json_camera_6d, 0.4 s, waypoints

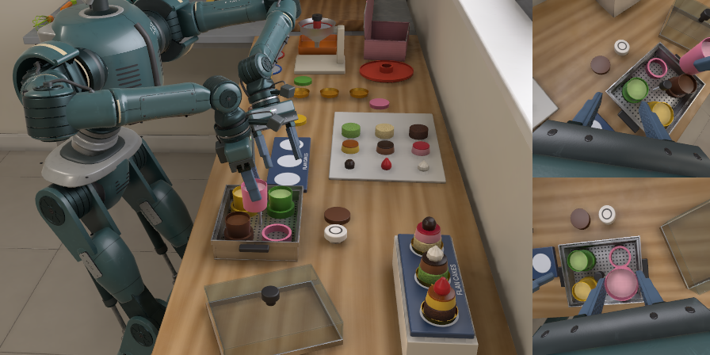R -23 19 1330, 29 82 49, 3 50 -86, 51. L 37 -42 1487, 30 95 -1, -88 27 -40, 65. Base. Camera 838, -4 -86 -51
{"right": {"position": [-0.023, 0.019, 1.330], "rotation": [0.957, -0.264, -0.116, 0.033, 0.501, -0.865], "gripper": 0.051}, "left": {"position": [0.037, -0.042, 1.487], "rotation": [0.381, -0.126, -0.916, -0.875, 0.270, -0.401], "gripper": 0.065}, "base": [0.000, 0.000, 0.000]}

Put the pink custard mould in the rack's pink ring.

{"right": {"position": [-0.023, 0.018, 1.330], "rotation": [0.957, -0.264, -0.116, 0.033, 0.500, -0.865], "gripper": 0.046}, "left": {"position": [0.053, -0.111, 1.614], "rotation": [0.538, -0.106, -0.836, -0.768, 0.348, -0.538], "gripper": 0.065}, "base": [0.000, 0.000, 0.000]}
